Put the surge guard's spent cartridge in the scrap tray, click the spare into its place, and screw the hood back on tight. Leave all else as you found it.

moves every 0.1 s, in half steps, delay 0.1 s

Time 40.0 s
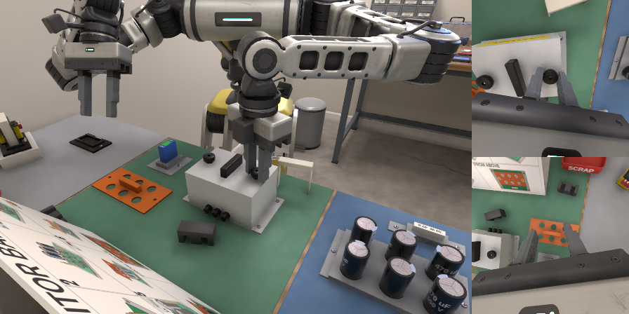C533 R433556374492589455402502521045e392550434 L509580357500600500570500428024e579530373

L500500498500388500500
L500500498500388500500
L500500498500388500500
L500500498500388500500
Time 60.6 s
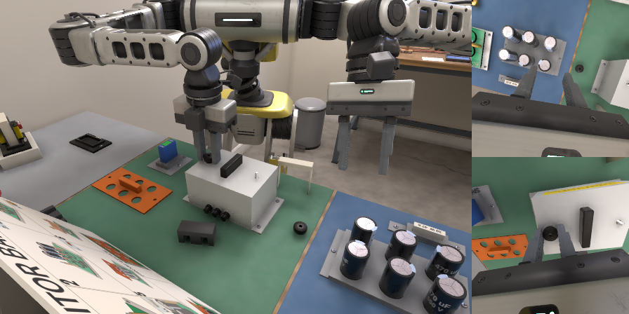C533 R485581372500600500593500464025e420527402 L548564337496591459415518549045e613525393

R500500500500388500500
R500500500500390500500
R500500500500390500500
R500500500500388500500
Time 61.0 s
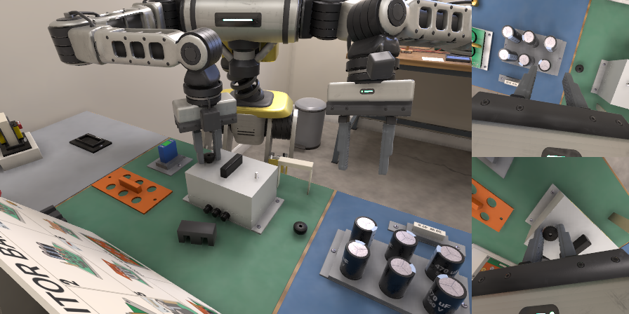C533 R485581372500600500589500545025e420526402 L548564337496591459415518549045e613525393

R500500500500414500500
R500500500500458500500
hold
hold
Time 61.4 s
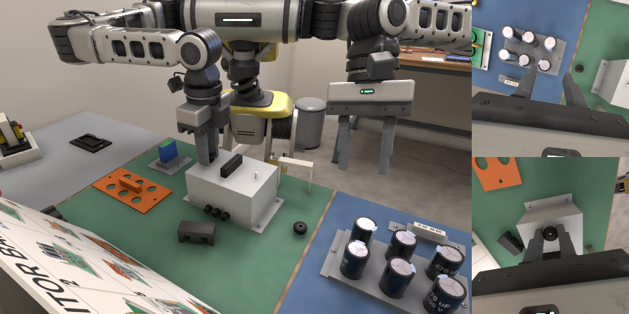C533 R485581372500600500548500588025e420526402 L548564337496591459415518549045e613525393

R500500500500546500510
R500500500500594500508
R500500500500610500500
R500500500500610500500
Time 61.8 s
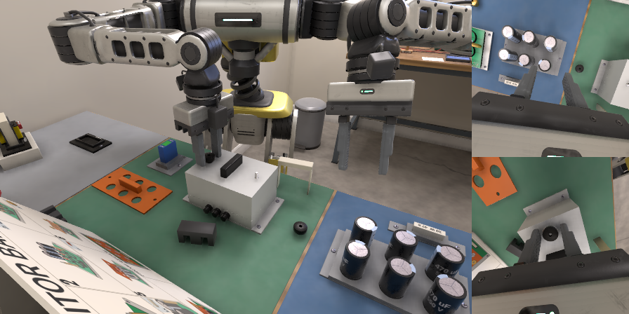C533 R485581372500600500574500567032e420526402 L548564337496591459415518549045e613525393

R500500500500612500500
R500500500500612500500
R500500500500610500500
R500500500500610500500
